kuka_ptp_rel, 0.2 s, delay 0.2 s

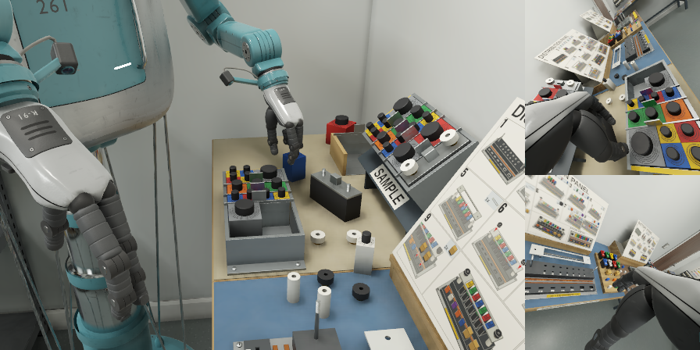R joints 31 26 -17 109 23 -93 23, 508 -254 272, 0 0 -100, 100 0 0, 96, tips 15 -12 123, 21 106 124, 4 106 125. L joints -27 42 -2 129 27 -57 15, 296 289 117, -3 -1 -100, -97 24 3, 24, tips 15 -20 124, 15 -74 125, 6 -44 74. Torso joints 503. Base. Camera 814 -390 512, -57 68 -46, 77 64 -1

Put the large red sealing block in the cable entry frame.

L: PTP_REL {A1 -9.16, A2 5.67, A3 7.99, A4 -4.86, A5 10.42, A6 9.08, A7 -6.09}
L: GRIP(23.6)
